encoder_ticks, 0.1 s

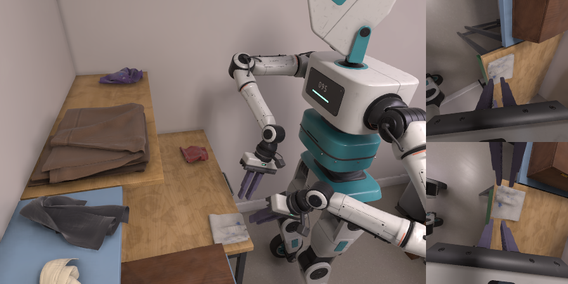R joints 95 0 -119 106 -117 62 23, 396 60 852, 34 11 -94, 94 5 34, 21. L joints 2 63 -32 132 -135 50 139, 393 179 856, 46 -43 -78, 87 5 49, 20. Torso joints 402. Base. Camera 677 756 1575, -18 -81 -55, -98 20 3
3125,2050,692,3253,716,2752,2312,21,2076,2765,1685,3547,517,2618,3624,20,402,0,0,2048

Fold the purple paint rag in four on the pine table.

3141,2068,695,3260,735,2753,2289,21,2097,2774,1677,3539,552,2610,3576,20,402,0,0,2048
